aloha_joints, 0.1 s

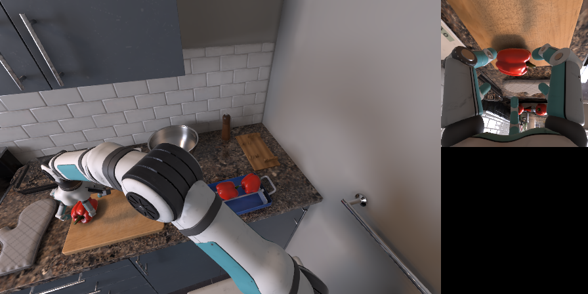R joints -48 41 75 0 43 -62, 551 548 1053, 24 27 -93, -37 91 17, 104, tips 0 -60 146, 57 -18 146, 35 48 146, -35 49 147, -57 -18 147. Torso joints 723. Base. Head -16 41. Camera 22 166 1677, 72 -21 -66, -28 -96 0
[-0.839, 0.717, 1.307, 0.001, 0.744, -1.085, 0.66, 0.000, -0.060, 0.146, 0.057, -0.018, 0.146, 0.035, 0.048, 0.146, -0.035, 0.049, 0.147, -0.057, -0.018, 0.147, 0.723, 0.000, 0.000, 0.000, -0.279, 0.722]

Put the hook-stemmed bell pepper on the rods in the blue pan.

[-0.837, 0.784, 1.264, 0.002, 0.718, -1.087, 0.72, 0.000, -0.065, 0.146, 0.061, -0.020, 0.146, 0.038, 0.052, 0.146, -0.039, 0.053, 0.146, -0.062, -0.020, 0.146, 0.723, 0.000, 0.000, 0.000, -0.278, 0.722]
